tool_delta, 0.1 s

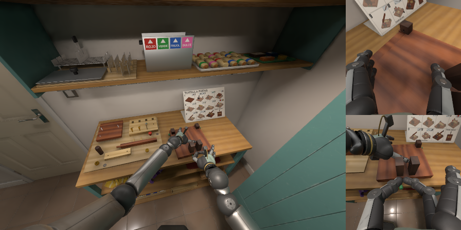R 159 633 373, -11 55 83, 97 -12 20, 0, tips 0 -10 144, 23 92 138, 0 6 145, -23 92 137. L 106 715 568, 43 59 68, 77 15 -62, 126, tips 0 74 146, 23 -74 146, 0 -74 147, -23 -72 148. Base. Head 0 41. Camera 797, 0 66 75, 100 0 0

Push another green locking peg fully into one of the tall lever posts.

R503501499500500500500t500499501i500511492m500504502r500510492 L500499502500500500500t500501499i500500500m500500500r500497499 B500500500
